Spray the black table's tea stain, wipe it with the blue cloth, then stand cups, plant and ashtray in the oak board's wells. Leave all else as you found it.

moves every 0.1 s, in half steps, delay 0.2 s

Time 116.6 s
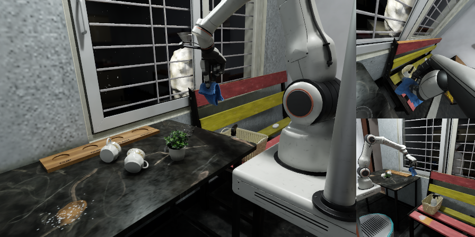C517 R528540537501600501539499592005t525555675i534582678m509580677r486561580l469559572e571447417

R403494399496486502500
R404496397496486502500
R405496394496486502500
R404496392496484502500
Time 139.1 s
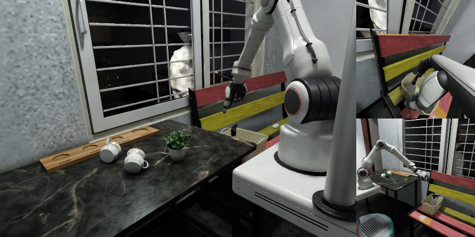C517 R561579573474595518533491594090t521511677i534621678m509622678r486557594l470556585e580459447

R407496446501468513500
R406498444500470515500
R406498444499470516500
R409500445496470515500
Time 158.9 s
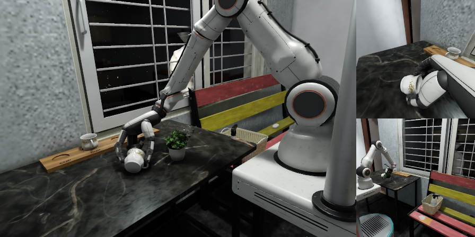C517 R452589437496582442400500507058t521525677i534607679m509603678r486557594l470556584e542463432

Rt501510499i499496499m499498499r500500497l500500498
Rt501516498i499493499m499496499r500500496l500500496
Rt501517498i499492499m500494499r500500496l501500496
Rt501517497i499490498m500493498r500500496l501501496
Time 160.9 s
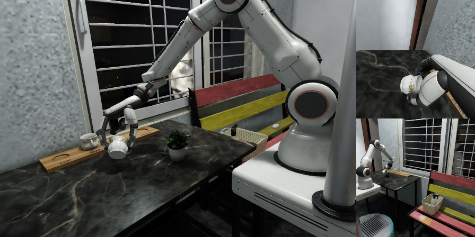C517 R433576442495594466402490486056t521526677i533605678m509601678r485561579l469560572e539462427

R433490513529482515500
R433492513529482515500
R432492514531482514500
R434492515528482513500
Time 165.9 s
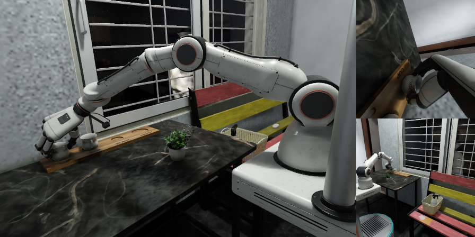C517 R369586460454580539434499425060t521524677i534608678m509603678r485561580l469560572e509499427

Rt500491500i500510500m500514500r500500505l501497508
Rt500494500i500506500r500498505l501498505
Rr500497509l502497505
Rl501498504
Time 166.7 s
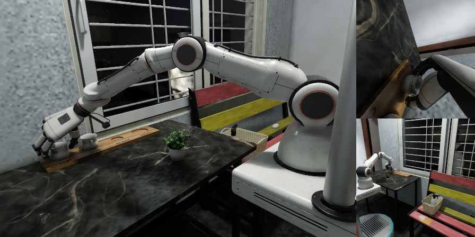C517 R369586460454580539434499425081t521515677i534617678m509618678r486558591l470554582e508499427

Rl500501502
hold
R507490497
R515474489
R527460483497502499500
R540456482496502495500
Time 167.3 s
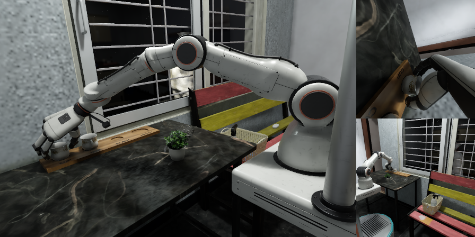C517 R370585460454580539434499425081t521515677i534617678m509618678r486557594l469555585e509498427

R553462486491504491500t501495500i500505500m500505500
R565468492485508487500t501492500i500509500m500508500
R575476501480510485500t500493500m500507500
R582486506476512480500
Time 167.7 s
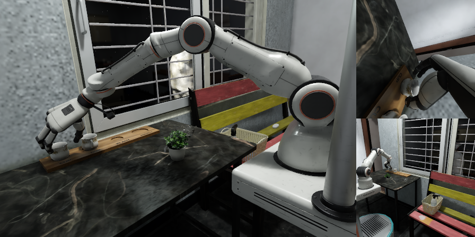C517 R379577456458583536432498427087t521513677i534620678m509621678r486557594l469555585e514486425

R587494513474514477500
R592496517471514476500t500499500
R590496518471514476500
R589496521470514478500
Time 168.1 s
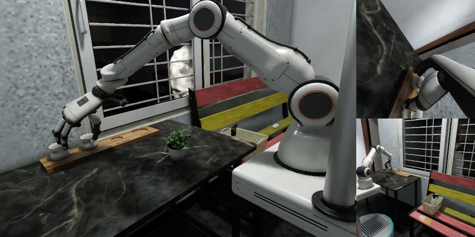C517 R397575457473593524425495434097t521507677i534626678m509626678r486557594l469555585e522477426

R589498521470514478500
R590498522469514477500
R590498522470514478500
R591500524468514479500
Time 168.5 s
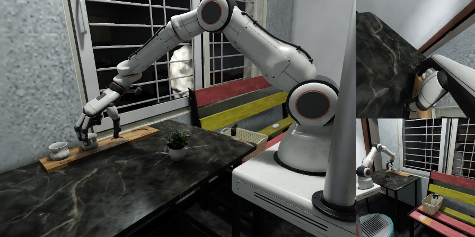C517 R420575461491600502417494445098t521507677i534626678m509626678r486557594l469555585e530472432

R591500526467514480500
R590502529467514480500
R591502531467514482500
R589502531467514482500
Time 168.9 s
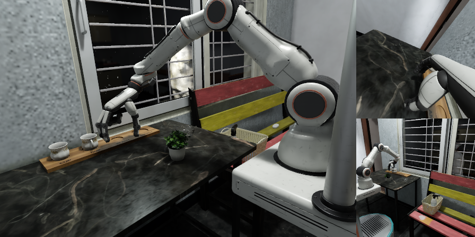C517 R439575465504598479411493455098t521507677i534626678m509626678r486557594l469555585e536471438

R590504533467514482500
R588506534466514483500
R587508537466512485500
R586512539466512485500
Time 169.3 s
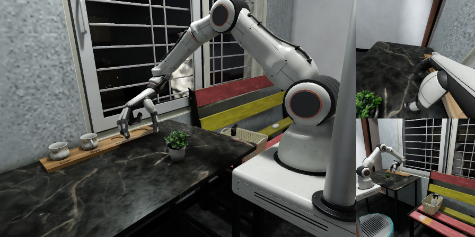C517 R456575470510590458406495466098t521507677i534626678m509626678r486557594l469555585e540473444

R583516541466514485500
R576520544467512486500
R570526538469512490500
R558530522474510492500
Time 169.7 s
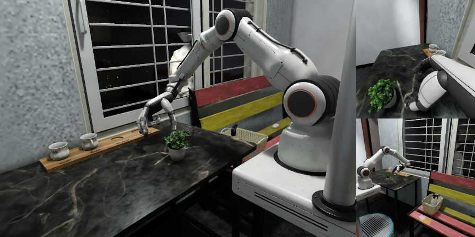C517 R474577478513576436403497477098t521507677i534626678m509626678r486557594l469555585e545479455

R546530503479508492500
R531528486484504494500
R521522473491502495500
R514514467
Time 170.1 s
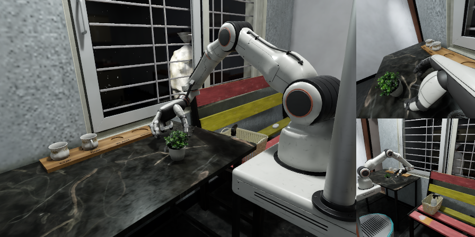C517 R485583481511562422401499485098t521507677i534626678m509626678r486557594l469555585e550487464

R508506470500500500500
R504502480
R503500492
hold
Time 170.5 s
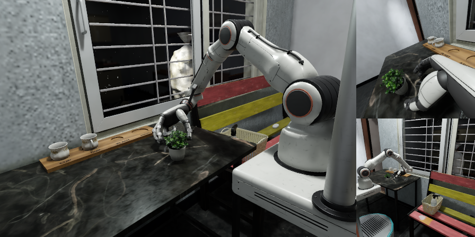C517 R488586475512560420401500485098t521507677i534626678m509626678r486557594l469555585e550486464

hold
hold
R501502478
R502506457
R504508447
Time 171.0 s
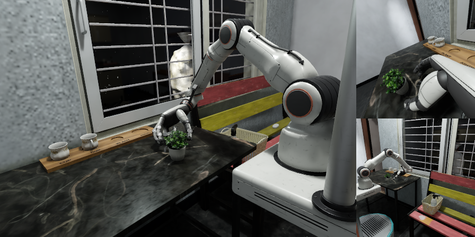C517 R488586474512560421401500485098t521507677i534626678m509626678r486557594l469555585e550485463

R508510446
R508510450
R509508456
R507506464
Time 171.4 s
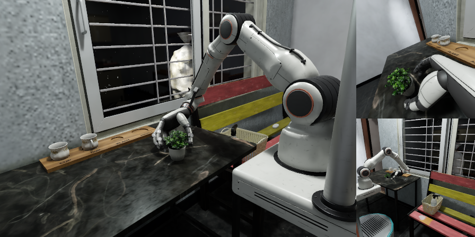C517 R489589463512560421401500485098t521507677i534626678m509626678r486557594l469555585e550480459

R505504473t500503500i500498500m500497500
R503500483t500508500i500493500m500492500
R503500492t500511500i500489500m500489500
R503500497t500504500i500499500m500499500r500500499l501500499
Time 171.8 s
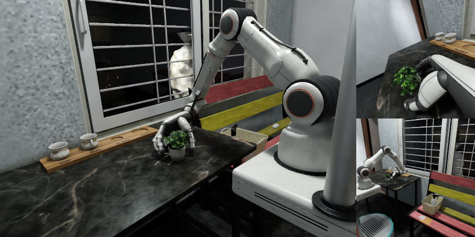C517 R490590456512560421401500485097t521507677i534626678m509625678r486557594l469555585e550478457

Ri500499500m500499500r500499500l501500500
Rt500503500i500495500m500495500
Rt500510500i500489500m500488500r500500501
Rt500511500i500488500m500488500
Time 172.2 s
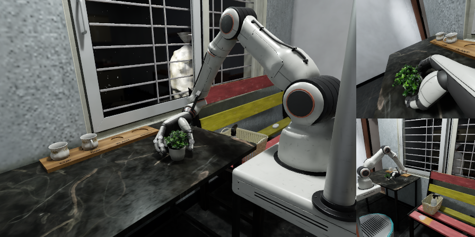C517 R490590455512560421401500485080t521515677i534617678m509616678r486557594l470555585e550477457

Rt500511500i500488500m500487500
Rt500510500i500494500m500494500
Rt500500499i500499499m500499499
Rt500504499i499498499m500499499r500500498l500501498
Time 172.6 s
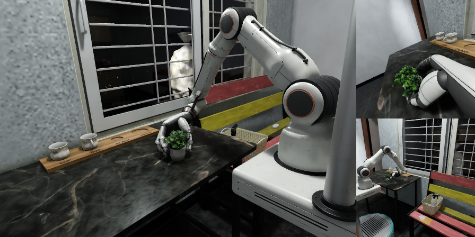C517 R490590455512560421401500485059t521525677i534605679m509604679r486557594l470555585e550478457

Rt500507498i499495499m500496498r500500496l501500496
Rt501510499r500500496l501501496
Rt501510499i500494500m500494499r500500496l501501496
Rt501510499r500500496l501501496
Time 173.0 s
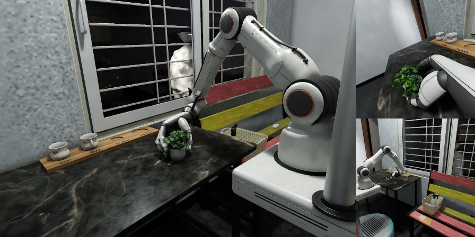C517 R490590455512560421401500485058t521525676i534605678m509604678r486557591l470556581e550478457

Rr500501496
Ri499495499r500501496l500501497
R500494500r500501496l500501497
R498482501
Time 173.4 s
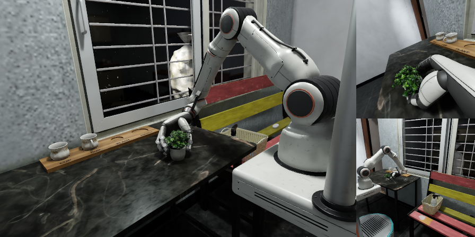C517 R490590455512560421401500485057t521525676i534604679m509603678r486557586l470557577e550478457

R495468503500504500500r499501496l500501497
R488462508500510500500
R479464516500518500500
R466474527500526500500r500502499l500501499
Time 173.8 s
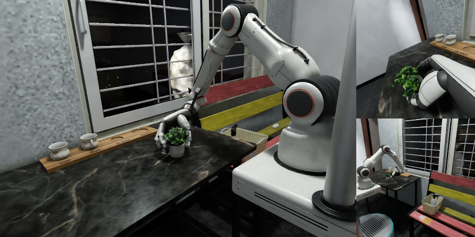C517 R488585456509560420401500489057t521525676i534604678m509603678r486558581l469559573e551474454

R458484533500532500500
R452490535500536500500
R451490536500538500500r499502499
R451492536501540502500
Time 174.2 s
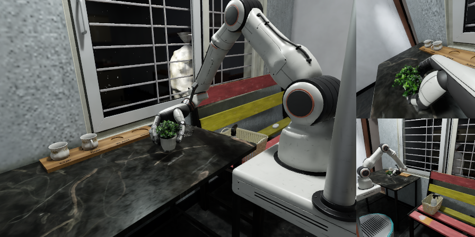C517 R480581462494560420400500508057t521525676i534604678m509603678r486560580l469560572e553472453

R451492536501540502500
R451492536502538499500
R452492533502538499500
R450492534503540501500
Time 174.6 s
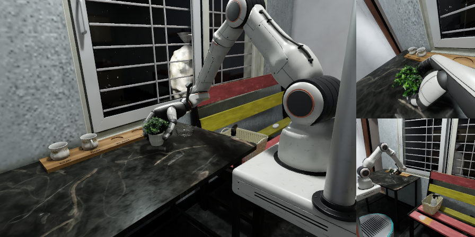C517 R466579472469559426408500539057t521525676i534604678m509603678r485561579l469560572e553468450

R451492536503540501500
R448492535503540501500
R450492534501540502500
R450492534501540502500
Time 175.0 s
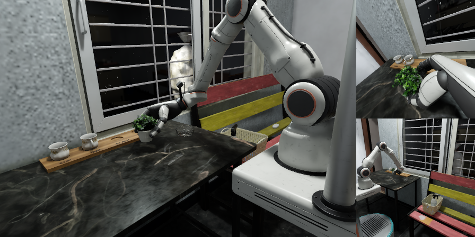C517 R453578480448559438423500564057t521525676i534604678m509603678r485561579l469560572e552466445

R450492534502540499500
R450492534502540499500
R449492532503540501500
R453492531503538501500
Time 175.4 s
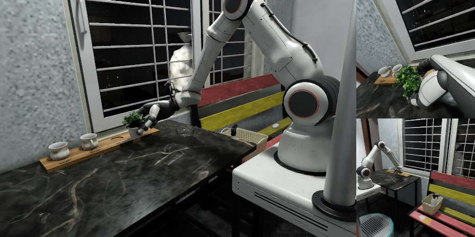C517 R443577488434559453442500582057t521525676i534604678m509603678r485561579l469560572e550464441

R454492530502536499500
R457492526502532499500
R460494523502530499500
R464494521502528499500
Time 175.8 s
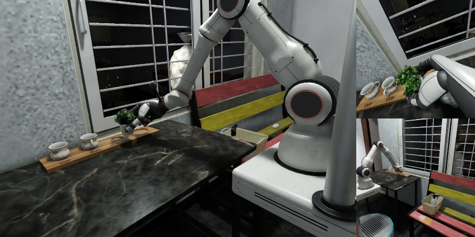C517 R432575496424559473466500594057t521525676i534604678m509603678r485561579l469560572e545464437

R467494520503526501500
R471494518501524502500
R471496518500522500500
R474498514502518499500
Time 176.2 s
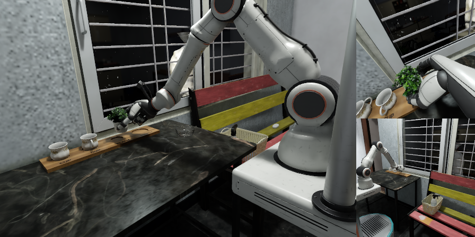C517 R424575502420559488485499599057t521525676i534604678m509603678r485561579l469560572e539465433

R476502511502518499500
R482514508500514500500
R487524506500510500500
R495530504
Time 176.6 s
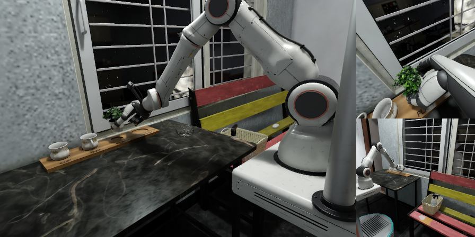C517 R417576505420560499499500600057t521525676i534604678m509603678r485561579l469560572e533469432

R500526500
R502518499
R502506499
R502500499
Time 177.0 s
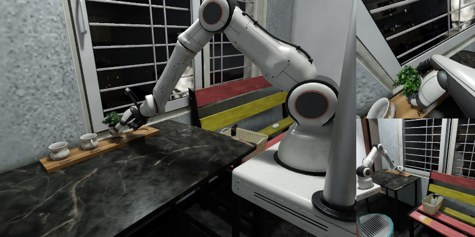C517 R416582506420560501502500600057t521525676i534604678m509603678r485561579l469560572e530473433

hold
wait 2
R502500499
R502504499
R500508500501500502500
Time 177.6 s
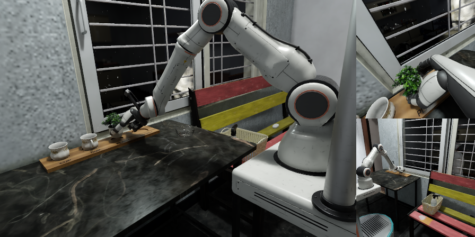C517 R416583506420560501502500600057t521525676i534604678m509603678r485561579l469560572e530473433

R500508500t502510499i500495499m499495499
R502508499
R502506499
R502508499
